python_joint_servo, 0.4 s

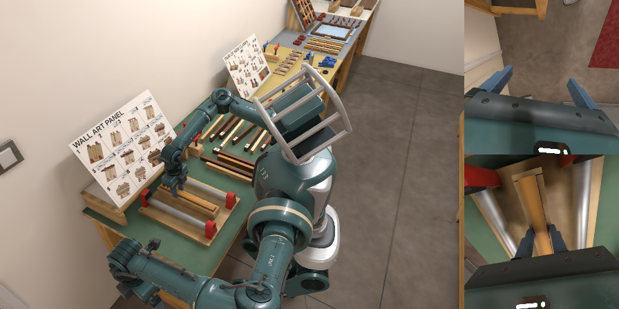R joints 102 15 -113 87 -76 71 82, 476 -33 73, -1 0 -100, -26 -97 0, 32. L joints -2 117 3 104 117 -84 79, 370 448 230, 0 -1 -100, -90 43 0, 110. Torso joints 321. Base. Camera 69 730 1059, 17 -71 -68, -97 -23 1
right.servo_j([1.777, 0.260, -1.966, 1.513, -1.334, 1.248, 1.434])
right.gripper.move(0.032)
left.servo_j([-0.034, 2.046, 0.053, 1.816, 2.042, -1.470, 1.371])
left.gripper.move(0.110)
torso.move(0.321)
base.move(0.000, 0.000, 0.000)

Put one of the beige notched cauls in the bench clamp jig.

right.servo_j([1.853, 0.289, -1.939, 1.549, -1.277, 1.300, 1.429])
left.servo_j([-0.033, 2.046, 0.052, 1.817, 2.042, -1.470, 1.372])
